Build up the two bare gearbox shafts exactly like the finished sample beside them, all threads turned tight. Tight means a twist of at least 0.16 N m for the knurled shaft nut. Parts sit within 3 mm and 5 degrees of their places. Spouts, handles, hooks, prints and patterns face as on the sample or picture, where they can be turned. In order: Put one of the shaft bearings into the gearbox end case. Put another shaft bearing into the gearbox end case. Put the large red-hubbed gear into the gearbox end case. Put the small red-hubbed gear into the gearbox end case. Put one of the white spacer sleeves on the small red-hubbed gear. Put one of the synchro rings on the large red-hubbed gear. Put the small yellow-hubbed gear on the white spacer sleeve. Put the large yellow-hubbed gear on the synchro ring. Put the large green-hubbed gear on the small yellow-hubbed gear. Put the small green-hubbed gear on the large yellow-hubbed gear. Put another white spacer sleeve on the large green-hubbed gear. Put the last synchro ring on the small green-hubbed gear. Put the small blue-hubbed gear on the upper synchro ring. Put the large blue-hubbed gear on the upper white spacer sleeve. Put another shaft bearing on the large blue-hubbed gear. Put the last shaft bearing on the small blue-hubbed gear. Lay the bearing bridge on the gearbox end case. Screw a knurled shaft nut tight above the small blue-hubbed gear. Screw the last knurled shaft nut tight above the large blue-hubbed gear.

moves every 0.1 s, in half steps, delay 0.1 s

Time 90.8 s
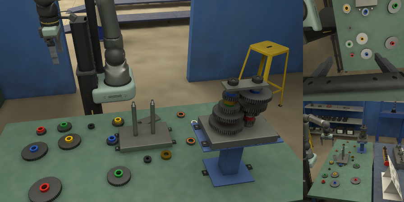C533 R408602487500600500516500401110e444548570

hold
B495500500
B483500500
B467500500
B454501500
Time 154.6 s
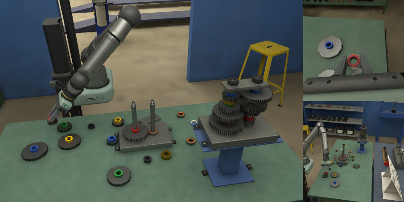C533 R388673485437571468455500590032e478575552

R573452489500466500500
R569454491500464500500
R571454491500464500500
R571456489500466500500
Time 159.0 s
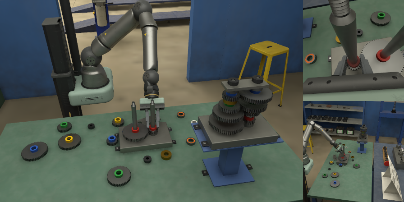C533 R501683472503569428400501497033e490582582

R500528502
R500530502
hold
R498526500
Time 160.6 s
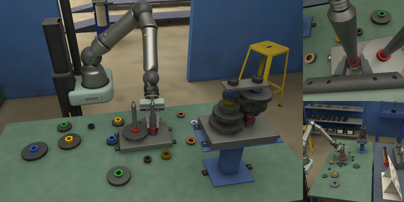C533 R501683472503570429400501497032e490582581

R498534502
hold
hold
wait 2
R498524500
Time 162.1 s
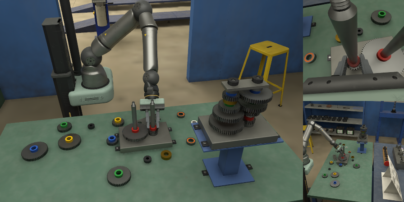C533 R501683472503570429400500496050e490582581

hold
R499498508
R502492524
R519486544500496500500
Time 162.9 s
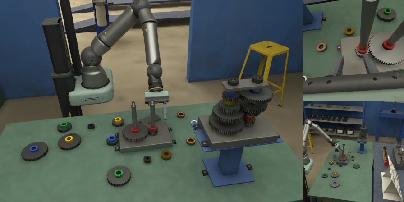C533 R514680488510570429401500486051e487581596

R598508544500480500500
R599512539500478500500
R600518533500478500500
R597530526502478500500
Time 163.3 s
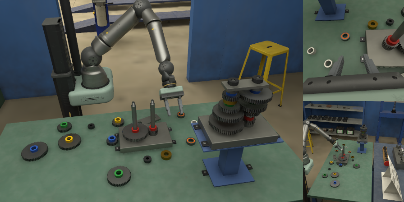C533 R533682496520570432404500472051e490585599

R589544515502480500500
R569548502500486500500
R541550492
R519542489500496500500
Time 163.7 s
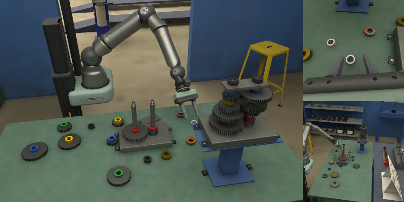C533 R551693498527571435408499461051e497594595

R505530493
R500516498
hold
hold
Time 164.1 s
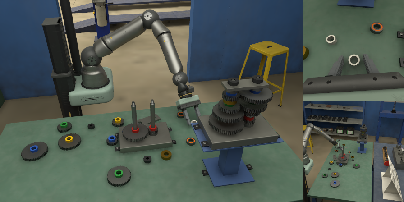C533 R552697496528571435408499460051e499597593

hold
hold
R500500500500500500460
R500500500500500500460
R500500500500500500461
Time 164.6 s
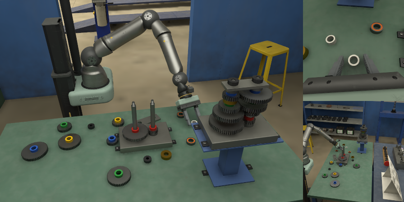C533 R552697496528571435408499460028e499597593

hold
R498490500
R494472499500502500500
R483450495
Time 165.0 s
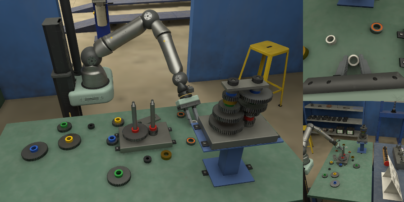C533 R552695496528571435408499460027e498595593

R468430491500502500500
R453418487500504500500
R445414484500506500500
R438416481500508500500
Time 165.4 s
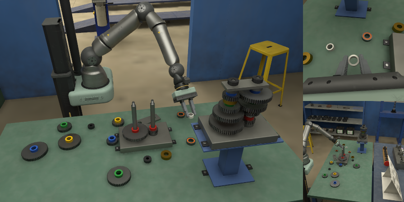C533 R543679494527571434407500462027e488580593

R434420480500508500500
R432422480500506500500
R430424476500506500500e432442492
R427426473500508500500e432446490
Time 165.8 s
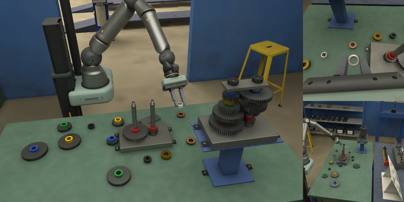C533 R527659489523571433406500467027e473567592

R426428469500508500500
R426434463500506500500
R424444455500506502500
R436460453
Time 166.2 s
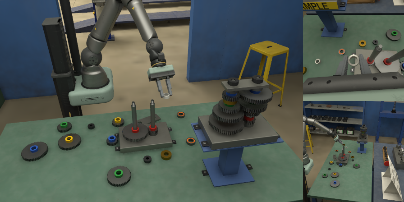C533 R512646482520571432404500472027e458557588

R451478455500504500500
R466490463
R482498476
R492502487498500500500
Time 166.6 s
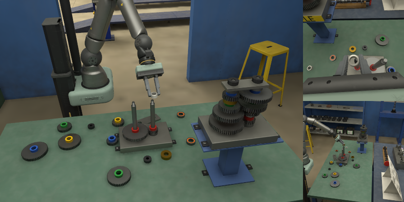C533 R502641473519571432404500474027e454555583

hold
R500500500
hold
hold
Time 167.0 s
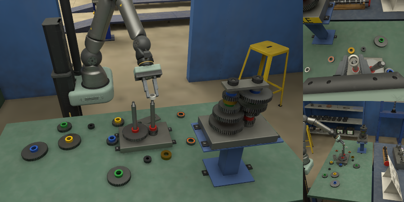C533 R501642473518571432404500474027e454555582

R500516500
R500534498
R500548498
R498556500
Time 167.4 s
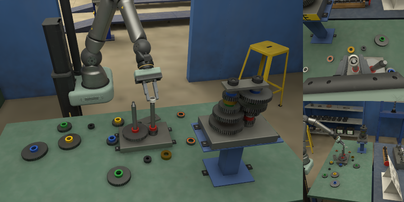C533 R501648472518571432404500474027e459557581

R500572500
R500588500
R500592500
R500588500
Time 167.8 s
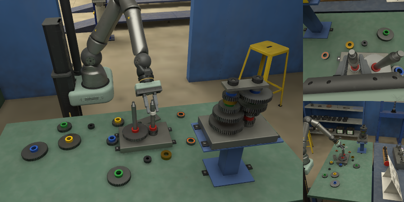C533 R501666472518571432404500474027e471564577

R500572500
R500552500
R500534500
R500520500
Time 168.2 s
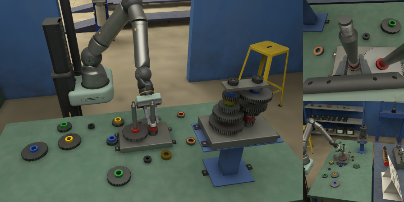C533 R501679472518571432404500474027e479571573

R500508500
hold
hold
R500502500502500500540
R500502500502500500540
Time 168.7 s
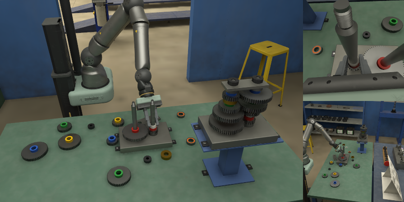C533 R501680472519571432404500474036e479571572

R500500500500500500532
hold
R500496510
R498492525
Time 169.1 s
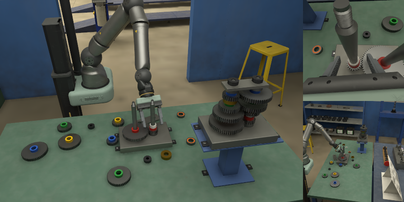C533 R501679474519571432404500474068e479571573

R507484545
R524480561500498500500
R545484568
R566490563500496502500
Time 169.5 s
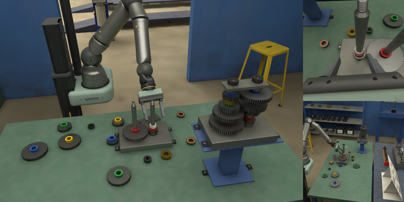C533 R508676487520571432404500472068e478570586

R583498554500496502500
R592502545500496500500
R597506538500496500500
R596508532500496500500
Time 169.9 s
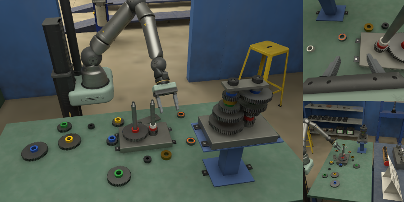C533 R526676496521571433405500470068e483577598

R597508528500494498500
R599510525500494498500
R598512521500496500500
R600514521500496500500
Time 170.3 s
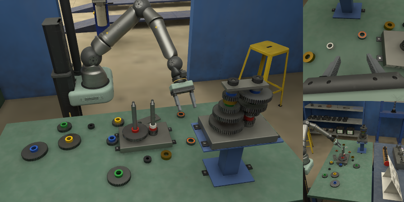C533 R548678501523571433406500467068e491586602

R600514519500494500500
R598516519500494500500e533546489
R597520515500496498500e534550483
R599524513500496498500e535558480
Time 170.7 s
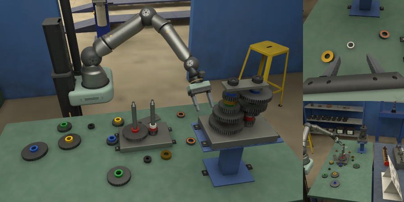C533 R573683506526571434407500463068e498598600

R595530510500494500500e537564476
R587538503
R570544495500496498500
R545546489
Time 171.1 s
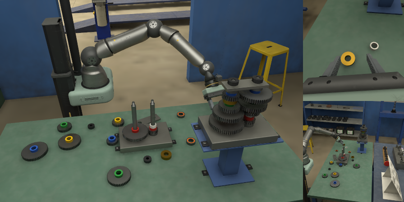C533 R589691506527571435408500461068e506613594

R521536489
R507526493
R500514498
hold
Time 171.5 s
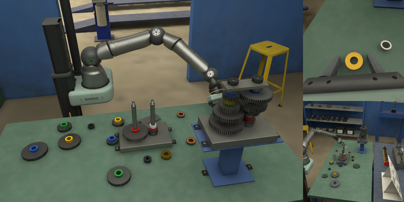C533 R592697504528571435408500460068e508619591

hold
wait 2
R500500500500500500460
R500500500500500500460
R500500500500500500460
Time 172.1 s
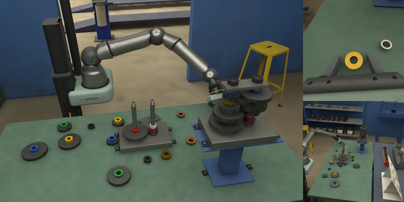C533 R592697505528571435408500460045e508618591

R500500500500500500490
R498490498500500500490
R491474497500500500490
R479454493
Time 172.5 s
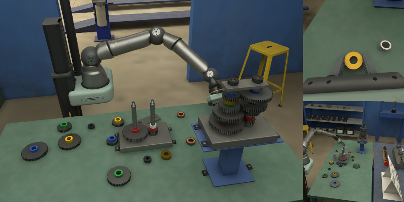C533 R591694504528571435408500460045e507616591

R460440488500502500500
R442432481500504500500
R432430476500504500500
R425432475500504502500
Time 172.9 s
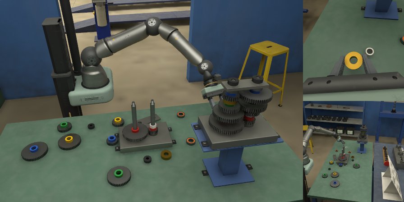C533 R579680500527571435408500462045e501601593

R423436475500506502500
R423440475
R421440476500504500500
R419440474500506500500
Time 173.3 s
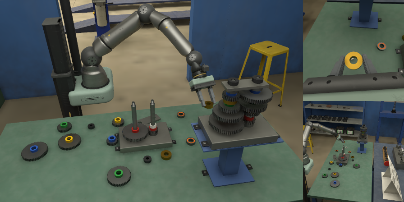C533 R560665495525571434406500465045e492585593

R419442472
R417444472500504500500
R417444472500504500500
R417448472500504500500
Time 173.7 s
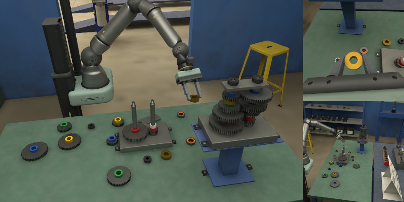C533 R543654489523571433405500467045e480572592

R415452473500506500500
R413456473
R411460471498504502500
R408464470
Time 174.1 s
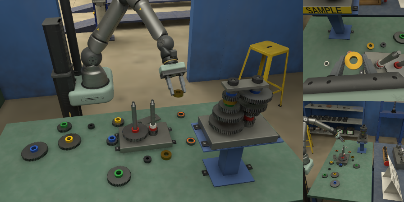C533 R524644483521571432404500470045e467562590

R408470470500504500500
R404478468
R404486470500504500500
R404494470
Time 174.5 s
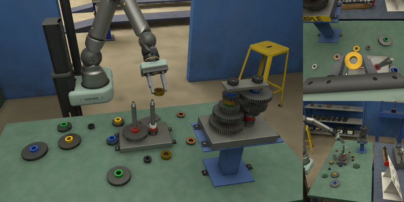C533 R503639476519571432404500473045e453555586

R408504470
R421510474
R438510479
R457510486
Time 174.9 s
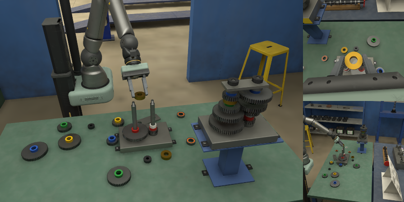C533 R485640471519571432404500473045e443551581

R474508492
R489504496
hold
R500500500
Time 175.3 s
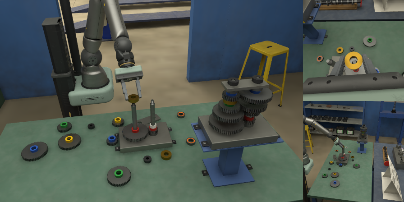C533 R481642469519571432404500473045e442551580

hold
hold
R498516500
R498534500
R498546500
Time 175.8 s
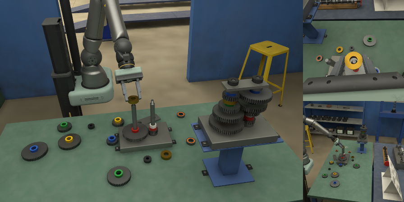C533 R481647469519571432404500473045e444551578

R498554502
R500570500
R500586500
R500592500
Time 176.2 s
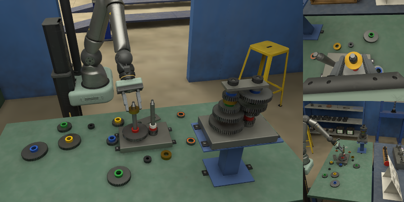C533 R481664469519571432404500473045e455556572

R500586502
R500570502
R498552502
R498532500e531524489
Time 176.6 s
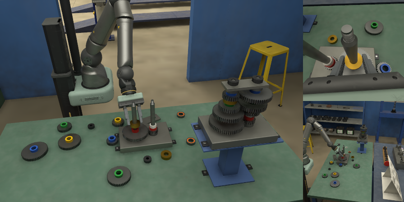C533 R481677470519571432404500473045e467563564

R500518500e520516497
R500508502e510506498
Re502502500
hold
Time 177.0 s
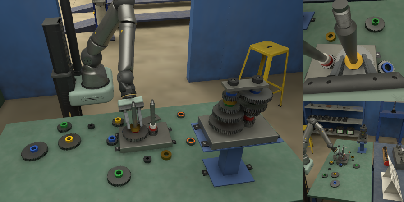C533 R481680470519571432404500473045e470565563

hold
R500500500500500500515
hold
hold
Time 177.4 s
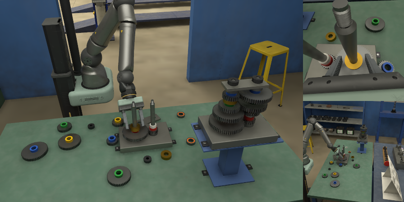C533 R481680470519571432404500473060e470565563

hold
R500498502
R495492517500504500500
R487486534500508500500
R477484546500518500500
R469486549500528500500
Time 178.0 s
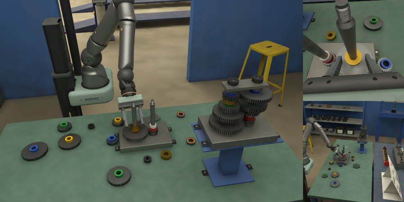C533 R479678475516571431402500478060e469564572

R469492547500534502500
R470498539500536502500
R473500533500538500500
R472502529500538500500
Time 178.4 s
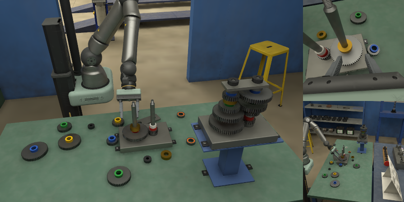C533 R471676485495571430400500508060e477570590

R473504524498536500500
R473504524498538500500
R475506524500538500500
R475508522500536500500
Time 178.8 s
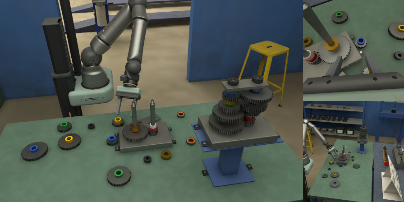C533 R466677491475571434407501536060e486582603

R475510522500536502500
R475512524500536502500
R475514524500538500500
R475518524502538500500
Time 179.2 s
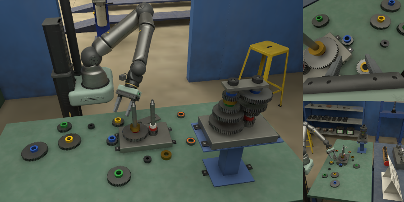C533 R461679496459570442418500557060e494595609

R477528524502534500500
R479536521500530500500
R486544516500522500500
R493548509500512500500
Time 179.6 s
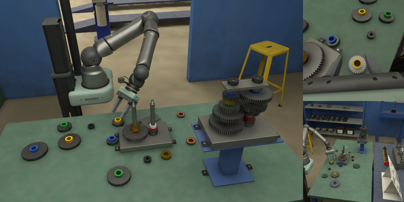C533 R456687501446571455436500577060e500605608

R496538503500506500500
R498522500
R500510500
hold
